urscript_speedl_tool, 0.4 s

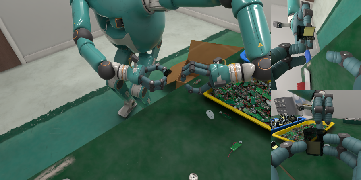R 84 419 508, 97 1 -26, -26 1 -97, 25, tips 0 -23 129, 12 19 131, -12 19 131. L 133 419 479, -90 36 25, 38 93 0, 31, tips 0 25 130, 12 -23 131, -12 -23 130. Camera 545, -5 68 73, 100 8 0

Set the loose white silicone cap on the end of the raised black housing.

speedl(in_tool([0.000, 0.000, 0.000, 0.00, 0.00, 0.00]), a=5) # right
rq_move(235) # right
set_thumb([0.000, 0.000, 0.000]) # right
set_index([0.000, 0.000, 0.000]) # right
set_middle([0.000, 0.000, 0.000]) # right
speedl(in_tool([-0.031, 0.083, -0.066, -0.95, -0.15, -0.19]), a=5) # left
rq_move(192) # left
set_thumb([0.000, 0.000, 0.000]) # left
set_index([0.000, 0.000, 0.000]) # left
set_middle([0.000, 0.000, 0.000]) # left
